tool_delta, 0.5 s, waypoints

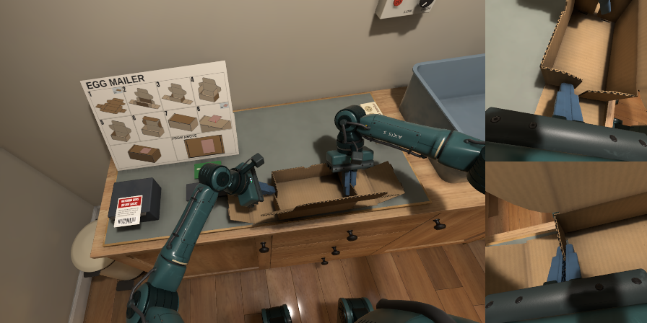R 251 672 308, 7 80 -59, -99 0 -12, 3. L 26 669 314, 65 75 16, 22 1 -97, 0. Base. Camera 718, -7 85 53, 100 8 0

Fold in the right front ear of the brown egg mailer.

R499500504499503501501 L534488535519500479501 B500500500
